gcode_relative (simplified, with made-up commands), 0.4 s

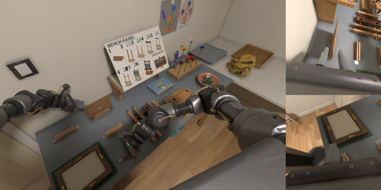R 370 -1 107, -10 74 -67, 99 13 0, 0. L 722 105 158, 20 -65 -73, -95 -30 0, 30. Base. Camera 124 -30 784, 63 -26 -73, -38 -93 0

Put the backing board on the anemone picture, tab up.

T2 G91 G1 X6.3 Y-17.8 Z-19.8
